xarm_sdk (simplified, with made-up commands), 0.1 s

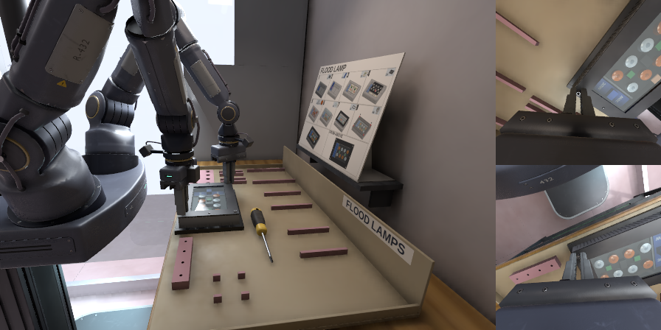R 300 -89 69, 0 -1 -100, 32 95 0, 7. L 433 115 65, 0 0 -100, -86 -52 0, 8. Base. Camera 369 -672 365, 15 94 -30, 99 -15 2
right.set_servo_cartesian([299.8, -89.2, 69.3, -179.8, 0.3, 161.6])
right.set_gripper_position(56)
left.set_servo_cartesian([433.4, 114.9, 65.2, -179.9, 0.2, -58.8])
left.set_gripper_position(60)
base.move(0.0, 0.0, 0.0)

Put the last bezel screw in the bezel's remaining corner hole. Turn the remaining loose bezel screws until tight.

right.set_servo_cartesian([300.0, -88.9, 68.7, -179.8, 0.2, 130.5])
right.set_gripper_position(2)
left.set_servo_cartesian([433.3, 115.1, 65.1, -180.2, 0.1, -89.9])
left.set_gripper_position(2)
